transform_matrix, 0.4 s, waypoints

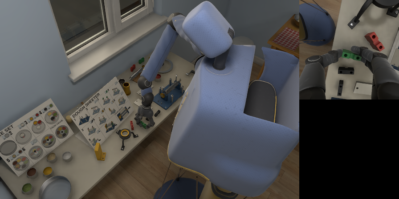R 441 -246 35, 6 14 -99, 99 -17 4, 34, tips 0 -29 175, 15 14 173, -15 41 179. Base. Camera 46 692 1523, 23 -60 -77, -93 -35 0
matrix: 0.161 0.985 0.060 0.441 0.976 -0.168 0.140 -0.246 0.148 0.036 -0.988 0.035; gripper: 0.034; thumb: 0.000 -0.029 0.175; index: 0.015 0.014 0.173; middle: -0.015 0.041 0.179
base: 0.000 0.000 0.000

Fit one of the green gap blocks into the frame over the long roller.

matrix: 0.160 0.985 0.062 0.440 0.977 -0.167 0.133 -0.249 0.142 0.039 -0.989 0.060; gripper: 0.026; thumb: 0.000 -0.025 0.175; index: 0.015 0.025 0.176; middle: -0.015 0.026 0.176
